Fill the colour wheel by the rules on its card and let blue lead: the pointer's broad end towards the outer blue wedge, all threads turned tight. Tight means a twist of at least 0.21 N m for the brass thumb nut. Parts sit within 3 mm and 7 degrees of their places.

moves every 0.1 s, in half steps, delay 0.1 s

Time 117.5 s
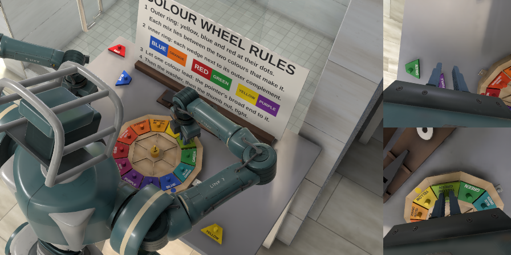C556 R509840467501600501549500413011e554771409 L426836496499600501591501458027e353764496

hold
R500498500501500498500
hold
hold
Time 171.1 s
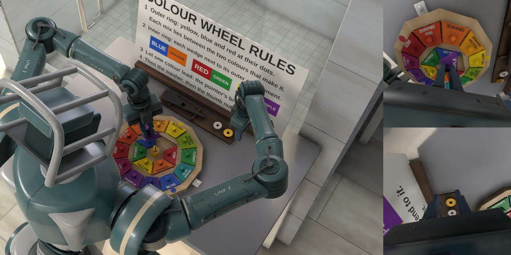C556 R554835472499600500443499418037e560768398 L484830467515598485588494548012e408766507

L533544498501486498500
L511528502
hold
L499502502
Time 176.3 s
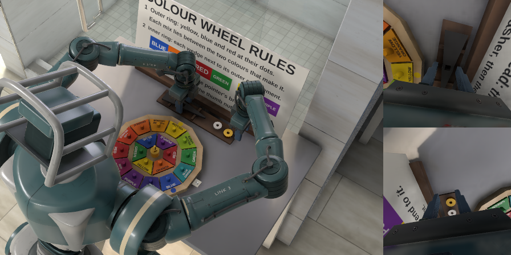C556 R554835472499600500443499418037e560768398 L509843504500600501558500582043e435774497

hold
hold
hold
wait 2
L496486492500488500500
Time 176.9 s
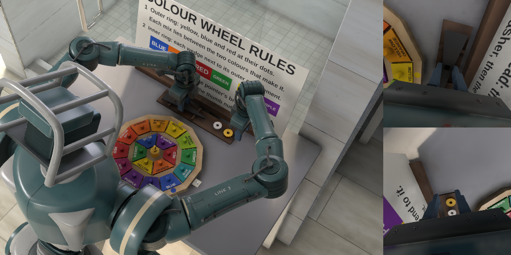C556 R554835472499600500443499418037e560768398 L509843504500600501558500582025e435774497

L492472483498474499500
L489466473497460498500
L484468466496448499500e480468508
L481470459496438499500
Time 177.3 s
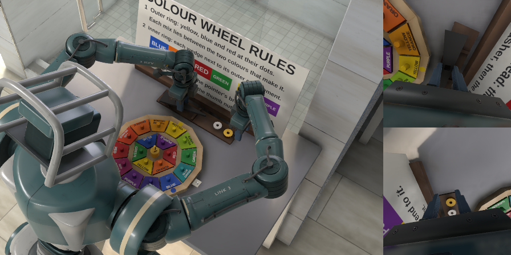C556 R554835472499600500443499418037e560768398 L507838501501600500543500590025e432771499

L480474458496434499500
L481476456497432498500
L481478456497432498500
L481480456497432498500
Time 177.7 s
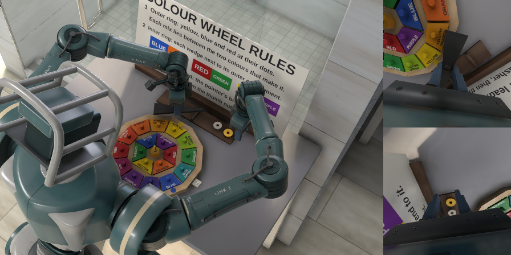C556 R554835472499600500443499418037e560768398 L503833492503600498497502600025e427765501

L481482459497432498500
L481482459498432496500
L480484458498432496500
L480486458498432496500
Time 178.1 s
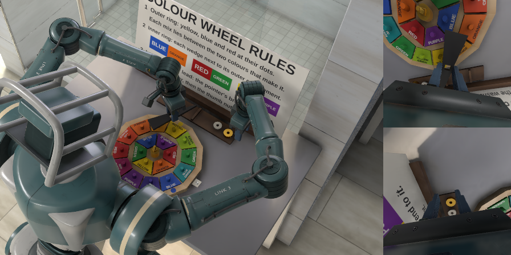C556 R554835472499600500443499418037e560768398 L499829483507600499449505586025e423760502

L481486459499432497500e496466492
L481488459499432497500e500462488
L481490459499434497500
L480492458499432497500
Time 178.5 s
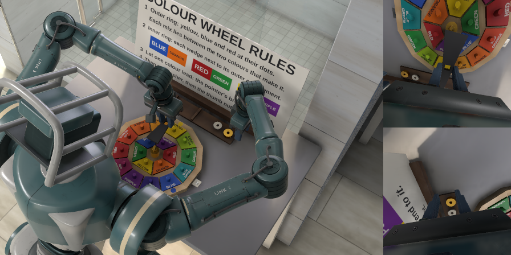C556 R554835472499600500443499418037e560768398 L494826474510599502414507551025e421753500

L480492458502432497500
L479494460502432497500
L479498460501432498500
L479504462501436498500
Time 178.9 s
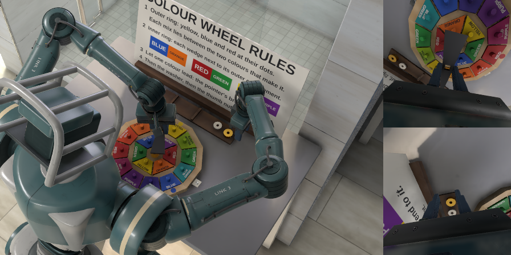C556 R554835472499600500443499418037e560768398 L490824465510599509401510504025e423746497

L481510466503442499500
L486518474503456499500
L489524481500470500500
L495516489500484500500
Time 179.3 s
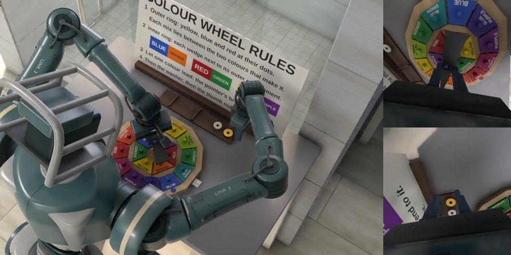C556 R554835472499600500443499418037e560768398 L486827458507599514407511464025e428742493

hold
hold
hold
L501504503
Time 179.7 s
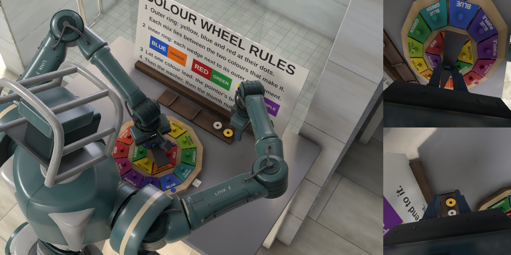C556 R554835472499600500443499418037e560768398 L485829457506599515410512458025e429743492

L502508504502500501500
L501514503
L500516500
L498518496
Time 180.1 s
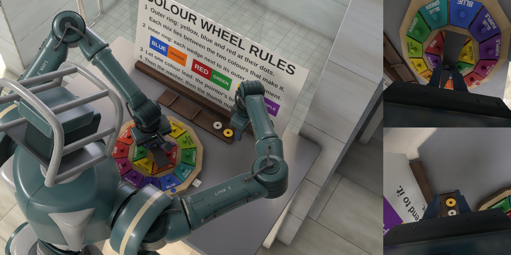C556 R554835472499600500443499418037e560768398 L485831458505599516410511458025e430744492

L497518493
L498516496
L499512497500500500500
L503508499
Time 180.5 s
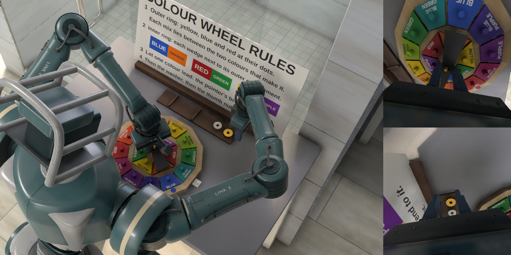C556 R554835472499600500443499418037e560768398 L485834457505599516410512458025e432745492

L508504503e505498496
L510502507
L507502507
L503502509
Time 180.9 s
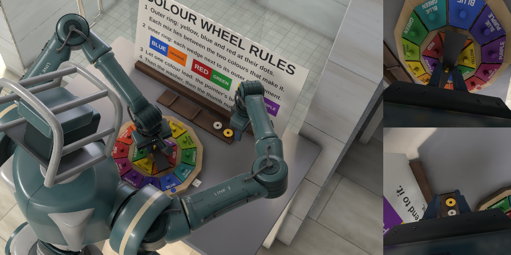C556 R554835472499600500443499418037e560768398 L486835457505599516410511458025e433745492

L500504514
L498506513493500500500
L500506507485498505500
L499508504483498508500
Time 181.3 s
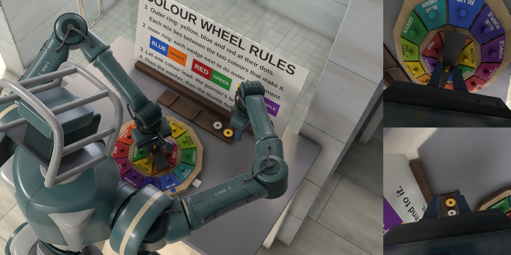C556 R554835471499600500443499418037e560768398 L486835458504599510410508457025e431746493

L500510500486500507500
L500506500491500503500
hold
L500500500
